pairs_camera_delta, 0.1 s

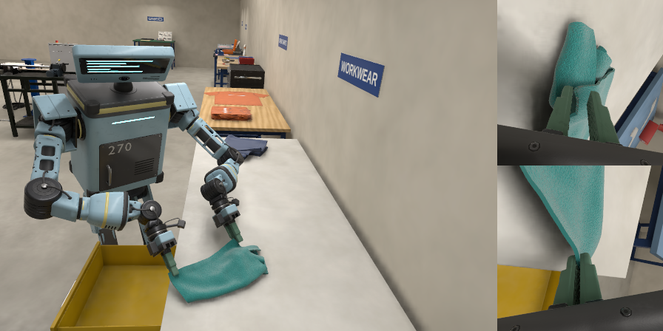R -237 339 1099, 44 88 -20, 51 -43 -75, 3. L -41 273 1269, 45 87 -18, 52 -42 -74, 20. Base. Camera 1614, 5 -92 -39

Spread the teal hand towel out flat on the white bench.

R: position x=+0 y=+0 z=+0 rotation rx=-0.1 ry=+0.0 rz=+0.0 grip=+1 | L: position x=-2 y=+4 z=-1 rotation rx=+0.1 ry=-0.1 rz=+0.0 grip=-9 | base forward=+0 left=+0 turn_left=+0.0
